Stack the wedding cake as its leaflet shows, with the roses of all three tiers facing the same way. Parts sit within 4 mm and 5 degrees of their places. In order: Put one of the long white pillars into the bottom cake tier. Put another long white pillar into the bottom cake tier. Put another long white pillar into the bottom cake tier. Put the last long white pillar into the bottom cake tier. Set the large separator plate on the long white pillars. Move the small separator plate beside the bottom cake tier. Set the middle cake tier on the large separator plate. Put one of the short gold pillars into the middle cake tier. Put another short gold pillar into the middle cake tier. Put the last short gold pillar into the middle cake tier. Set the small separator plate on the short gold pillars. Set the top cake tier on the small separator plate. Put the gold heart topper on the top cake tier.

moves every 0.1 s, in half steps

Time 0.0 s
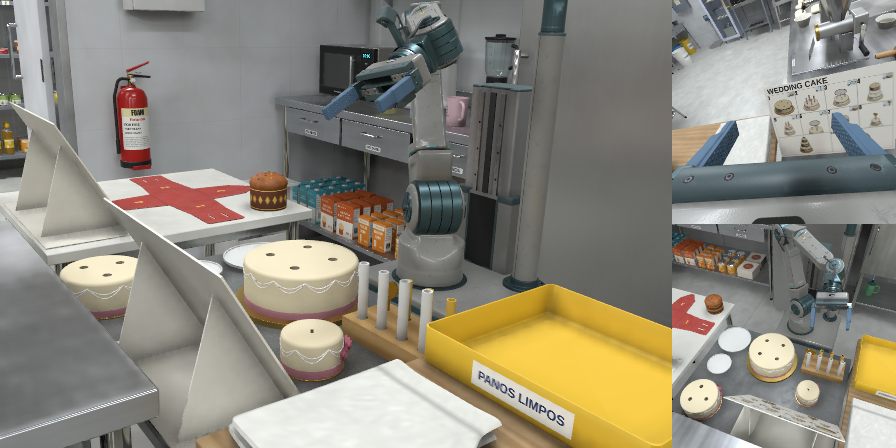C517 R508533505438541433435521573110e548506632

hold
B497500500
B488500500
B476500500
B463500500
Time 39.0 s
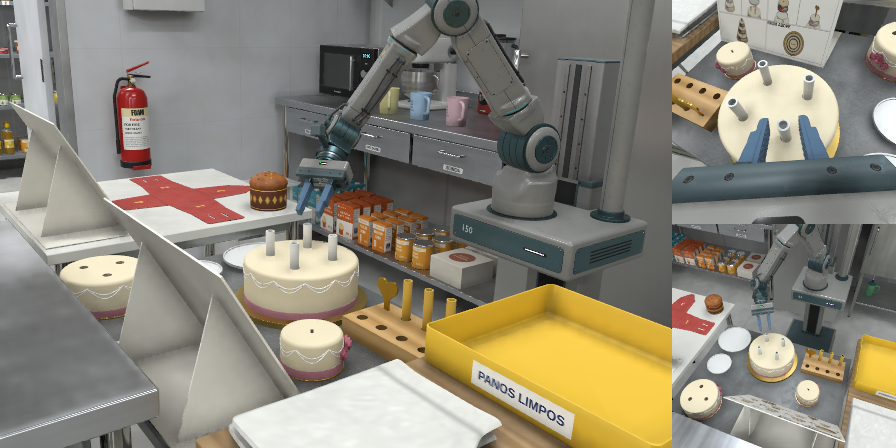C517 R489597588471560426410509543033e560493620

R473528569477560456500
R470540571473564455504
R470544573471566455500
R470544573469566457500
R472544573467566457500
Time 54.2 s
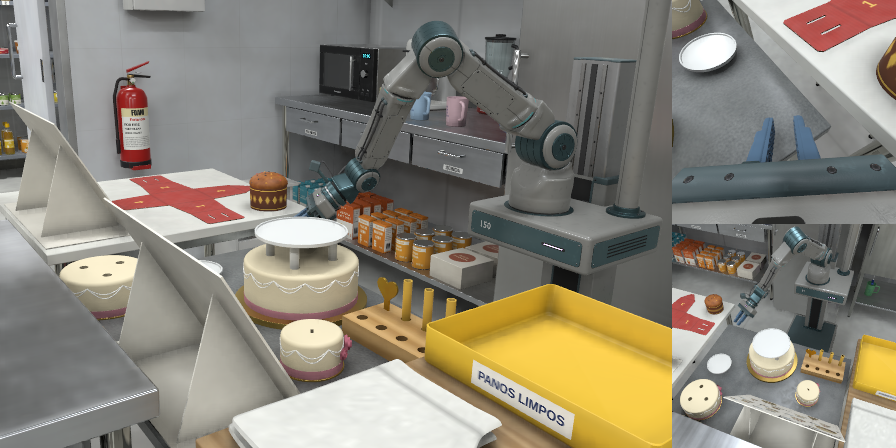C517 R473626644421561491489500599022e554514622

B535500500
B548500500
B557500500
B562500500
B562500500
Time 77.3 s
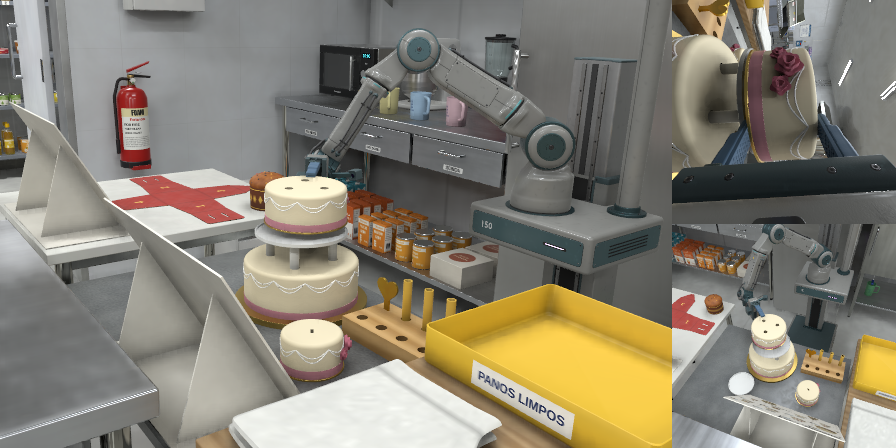C517 R490588592491502400500400498073e549517661

R502492500
R502492502492498500500
R500494502490500500500
hold
hold
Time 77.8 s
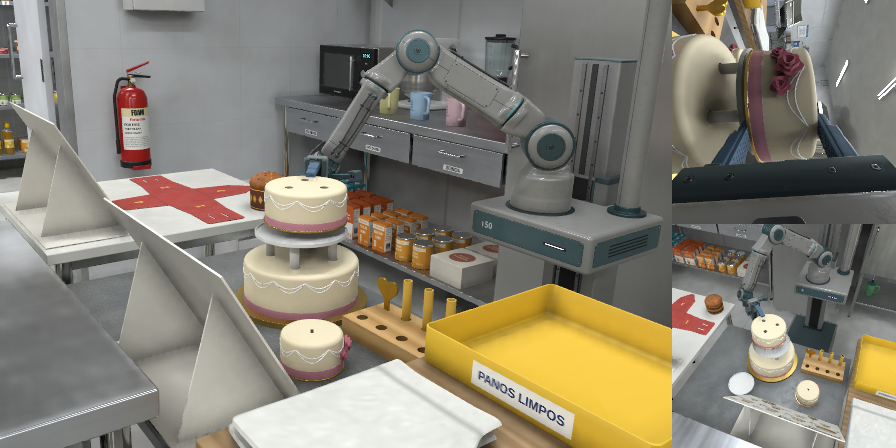C517 R490588592491501400500400499073e549518661

hold
hold
R500500504492500502500
R498508508
R498514508492500500500
R498512504
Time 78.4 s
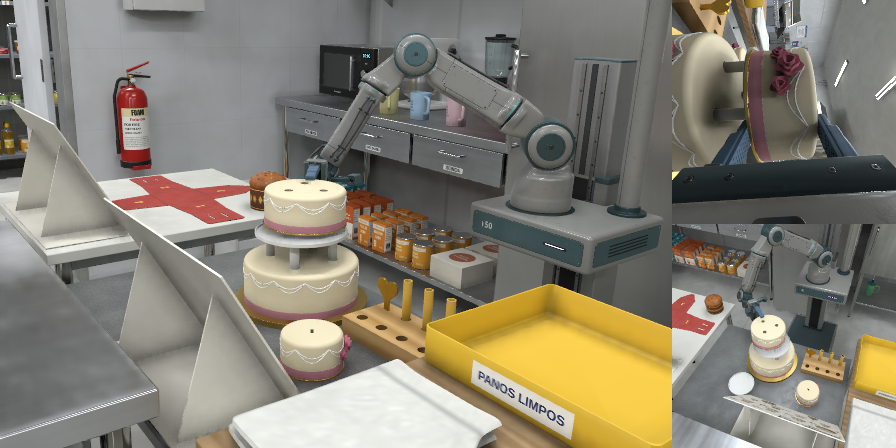C517 R489590593492500400500400500073e547521662

R500504500
R502504500500500500520
R502504500502500500500
hold
hold
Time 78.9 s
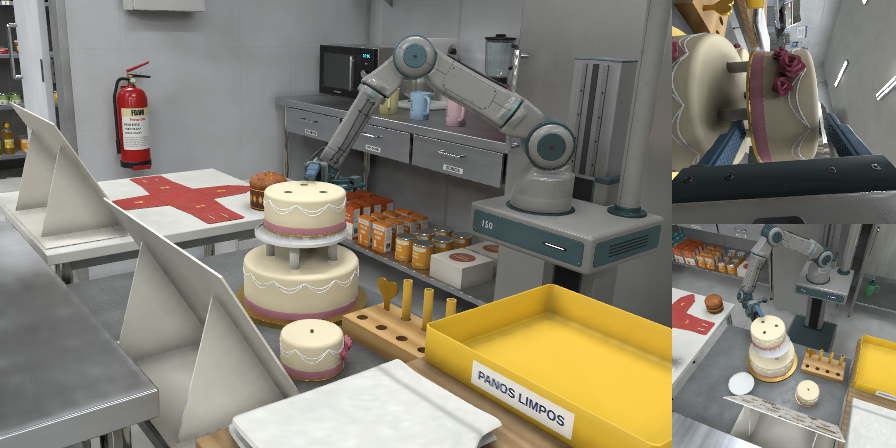C517 R490591593492500400500400500093e547521662

hold
hold
hold
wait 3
R500500512
R501500526
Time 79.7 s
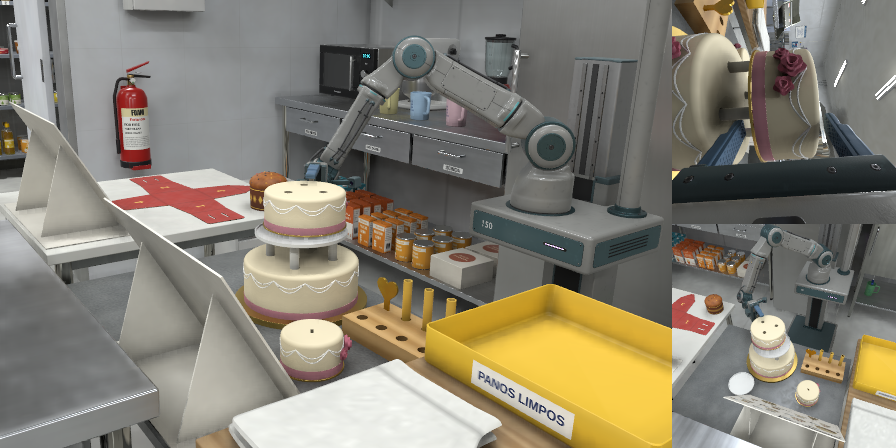C517 R490592595492499400500400501093e547522662

R503498540
R503494542500504500500
R499484530500516500500
R494474514500528500500
R492466502500534500500
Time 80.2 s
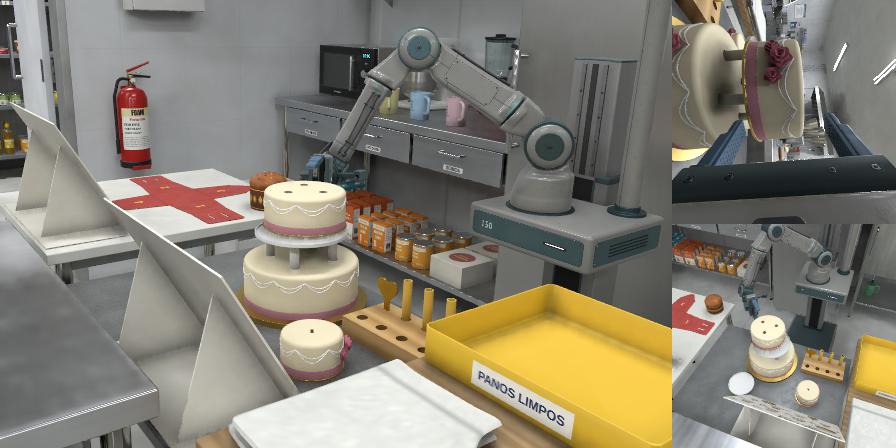C517 R489588602478499402500400501093e550517666

R492466500502534500500
R492476494502528500500
R494486486500518500500
R494496480500510498500
R495500476
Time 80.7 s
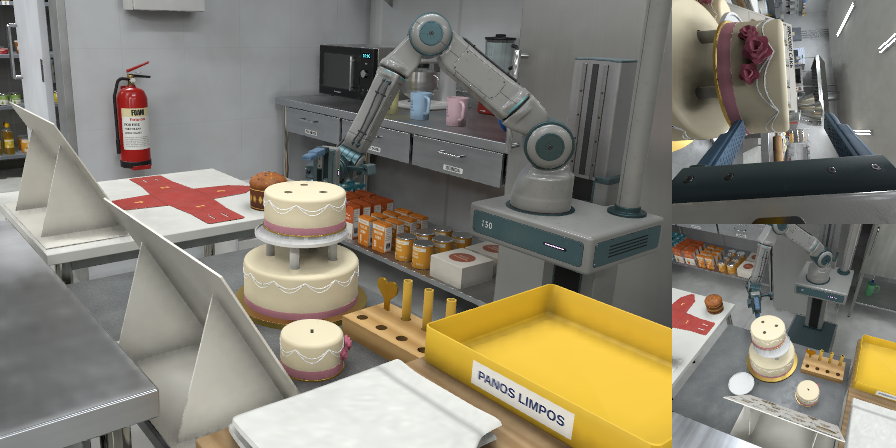C517 R487583599460500408500400500093e556508664

R497500472500500500500
R499500470
R497500470
R497500472
R497500474
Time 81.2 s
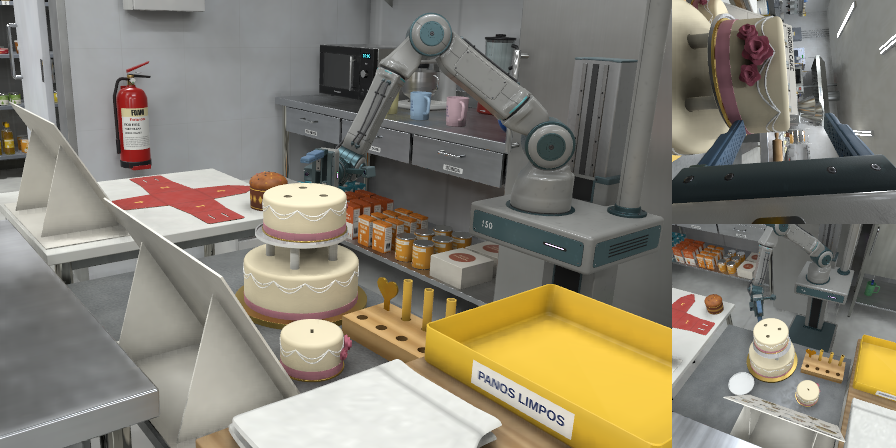C517 R487583592461500408500400500093e555509661

R498500478
R500500488
hold
hold
R500498506498506500500
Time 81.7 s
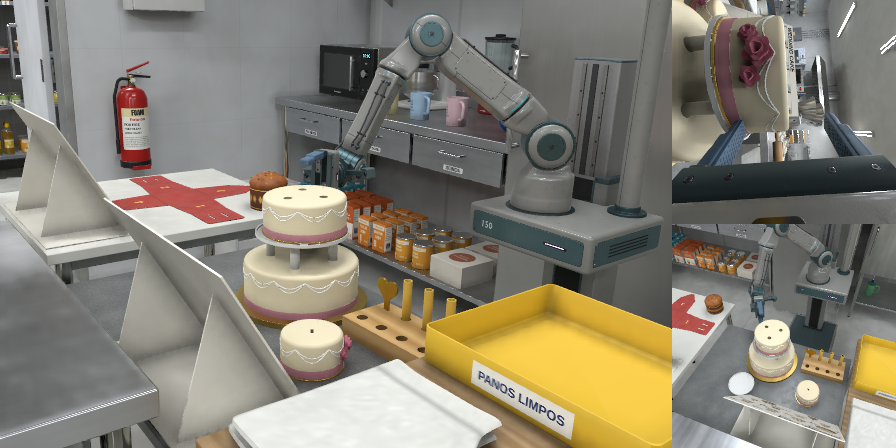C517 R487583590460500408500400500093e555509660

R500498514498514500500
R508500514500526500500
R516500508500534500500
R528500495500536500500
R532502487498538500500
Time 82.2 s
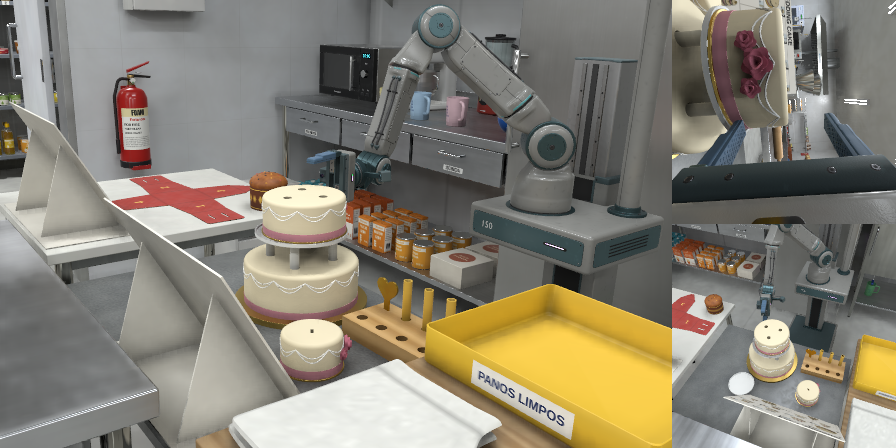C517 R491583591438500422500400500093e559504658

R536502481498538500500
R536502481500538500500
R536500481500538500500
R536500479498536500500
R530502481498530500500
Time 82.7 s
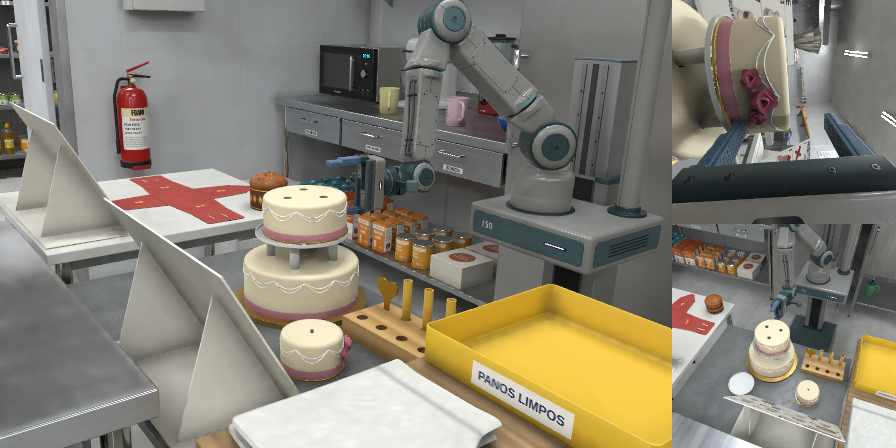C517 R500584587415500447500400500093e562501647

R520502484498524500500
R506500484498514500500
R494500484
R488498488
R488498490500500500500
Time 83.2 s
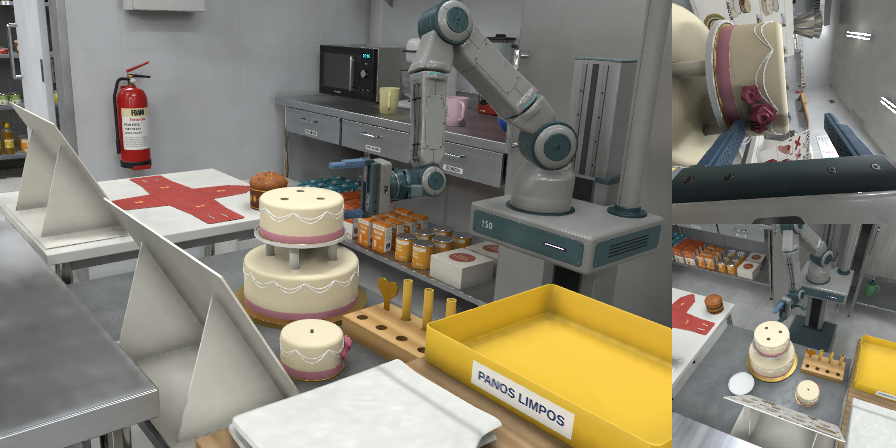C517 R500584584411500455500400501093e561502641

R494498492
hold
R498500496
hold
R498500498
R506500506
R516498516
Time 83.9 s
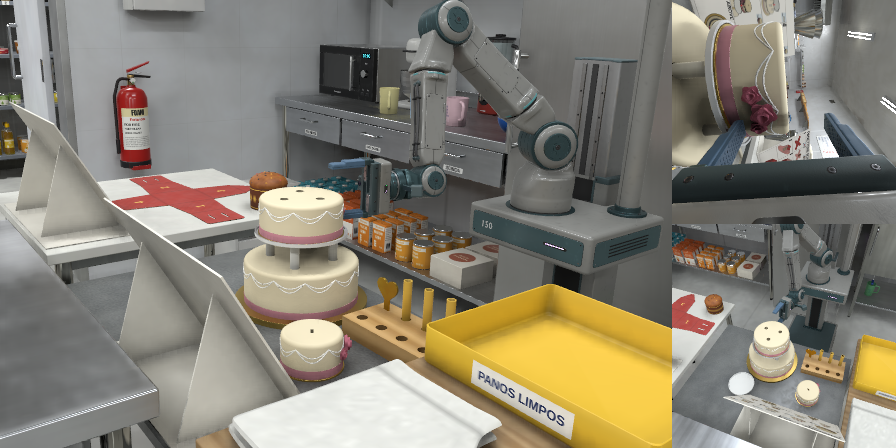C517 R501584584411500455500400500093e562502641

R531498531496498496500
R539494539490498490500
R533490531477498474500
R520482518467496461500
R510478508463496455500
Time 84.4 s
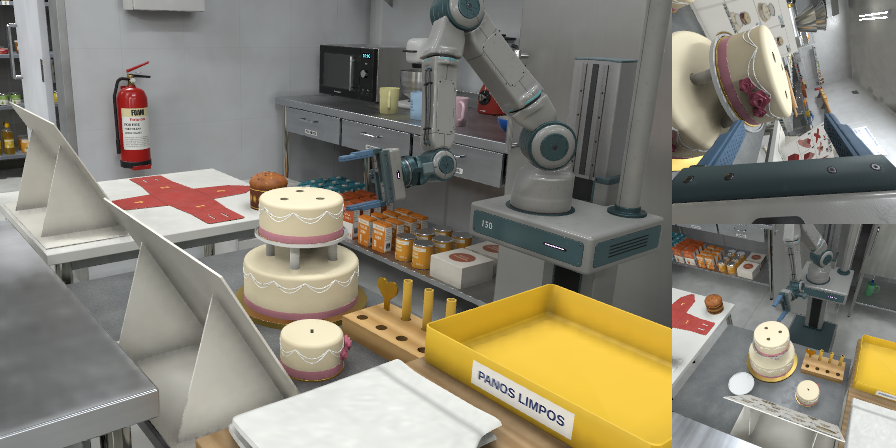C517 R508581591413510452479404518093e569495649

R504480502463498453466
R500480498463502451500
R500480496463504451500
R498480492465506451500
R494482488467508449500
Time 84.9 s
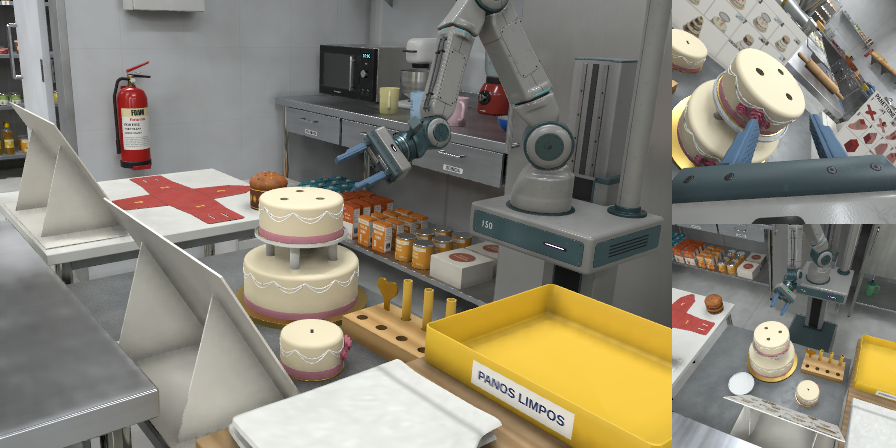C517 R508576590421531447442433547059e584485657

R492484484467512449500
R488488480467516451500
R477494466469518453500
R467500455471520455500
R461506445473522457500
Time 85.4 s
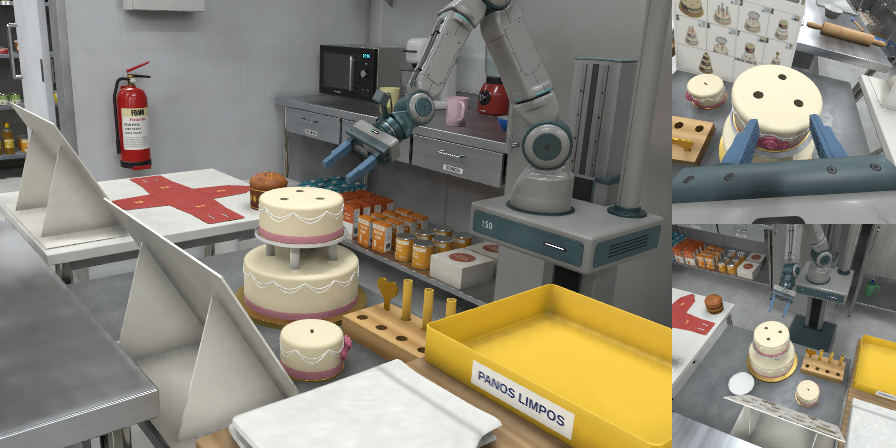C517 R502575581431549448432478570059e586483659

R459508445475522461500
R469506455481518470500
R479504470490512480500
R492500486
R496500496498502498500
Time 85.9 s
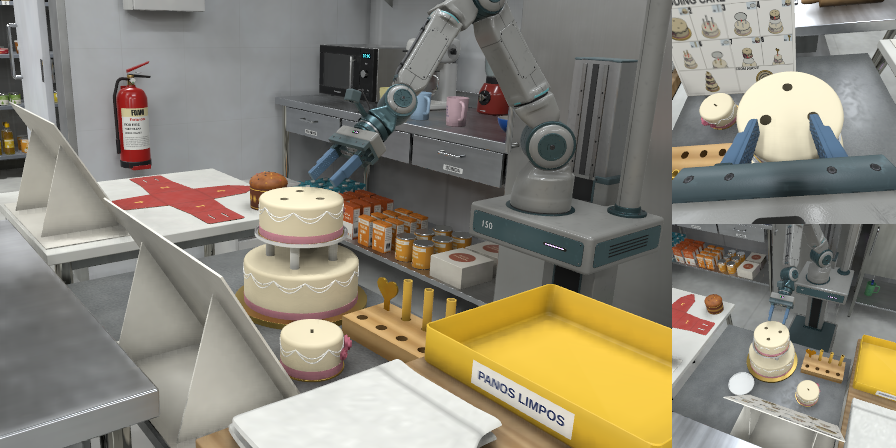C517 R496576573435557449438500579059e581486652

hold
hold
R490504496
R480510490
R470516485502502500500
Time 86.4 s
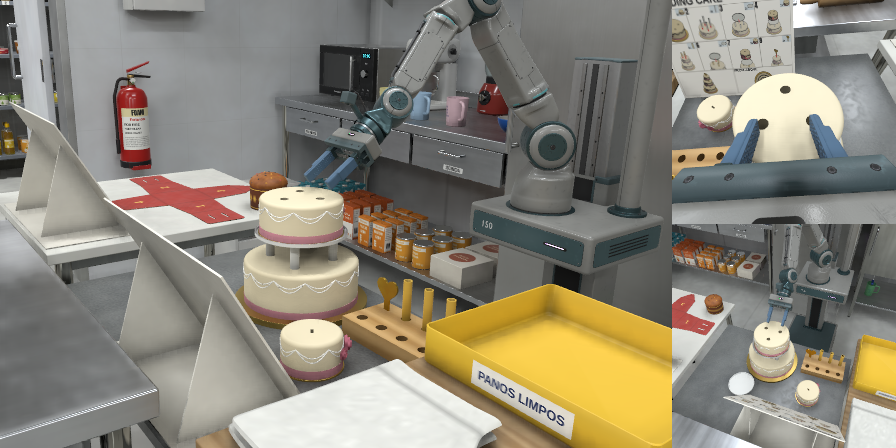C517 R493577572435557449439500579059e578488651

R468520483
R478524488
R490524498
R500514502
R504506504500502500500
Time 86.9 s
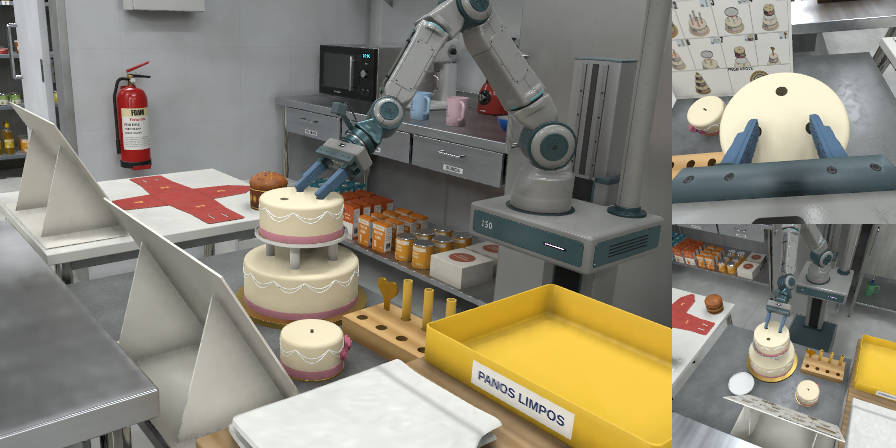C517 R489582570435557450439500579059e573491648

R504502506500504500500
R502502506
R504502508502502500500
hold
hold
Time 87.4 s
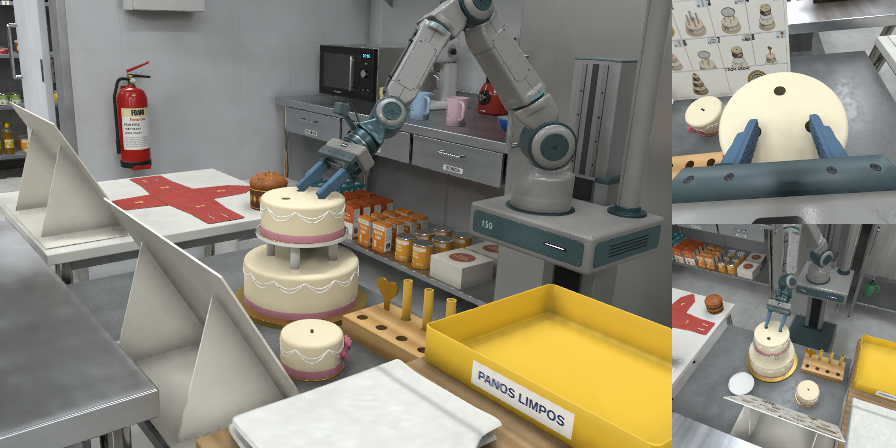C517 R490582571433557452441500581059e574491648

hold
R500502504500502500500
hold
R500502506500504498500
R498502506500506498500
R498502506502506500500
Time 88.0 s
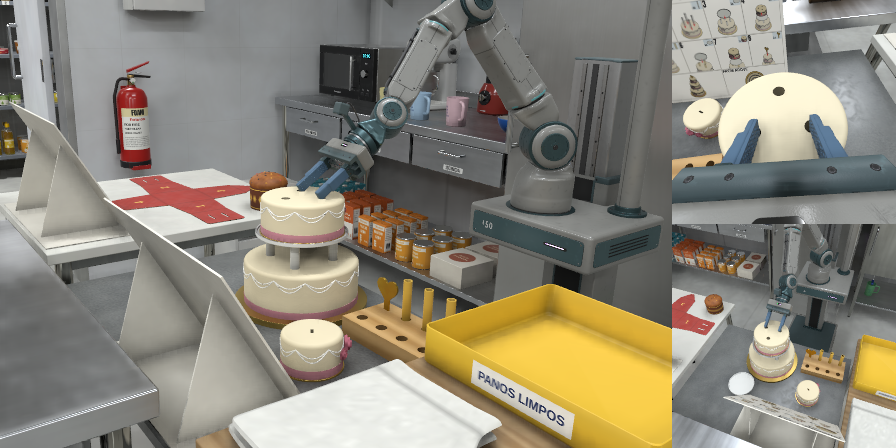C517 R489582571432557454444500583059e574490647

R498502504502504500500
hold
hold
hold
R500490504
R504476504
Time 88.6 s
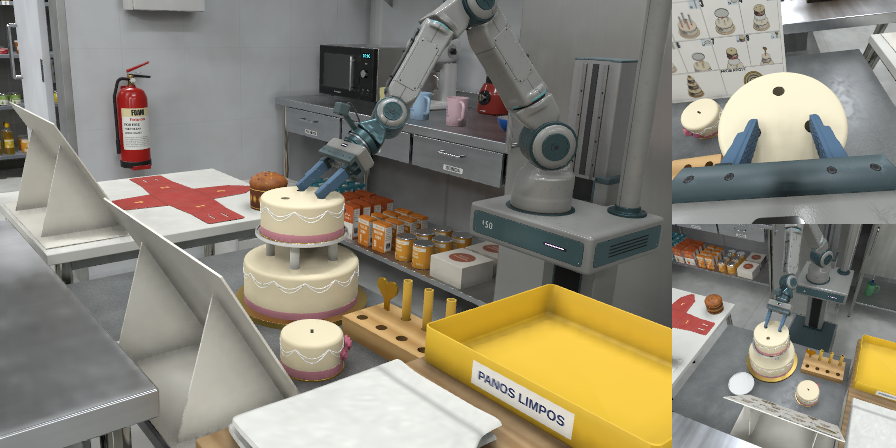C517 R489582572432557455444499583059e575490646

R516462498500500500500
R532462485500498500500
R555476471500494498500
R575490458500490498475e542478483
R591500448500488500500
